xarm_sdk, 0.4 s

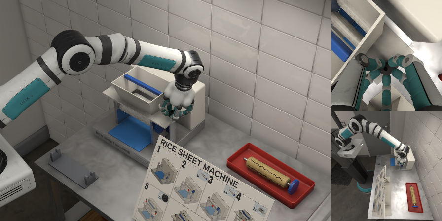R 721 -46 193, -4 31 -95, -5 -95 -31, 21, tips 0 -19 144, 19 -8 146, 11 14 144, -11 15 146, -21 -7 148. Base. Camera -195 -1190 1438, 47 60 -65, 78 -63 -3
arm.set_servo_cartesian([721.0, -46.3, 192.7, -161.8, 3.1, -1.8])
arm.set_gripper_position(112)
arm.move_thumb(0.0, -18.9, 144.3)
arm.move_index(18.6, -7.8, 145.6)
arm.move_middle(10.8, 13.9, 144.5)
arm.move_ring(-11.3, 14.9, 145.9)
arm.move_little(-20.6, -6.8, 147.7)
base.move(0.0, 0.0, 0.0)

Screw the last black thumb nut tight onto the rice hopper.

arm.set_servo_cartesian([719.9, -43.4, 188.9, -170.6, 16.3, -50.0])
arm.set_gripper_position(32)
arm.move_thumb(0.0, -17.8, 143.8)
arm.move_index(12.1, -3.4, 142.0)
arm.move_middle(6.5, 9.2, 142.3)
arm.move_ring(-6.1, 8.8, 141.7)
arm.move_little(-8.9, -3.0, 141.5)
base.move(0.0, 0.1, 0.0)
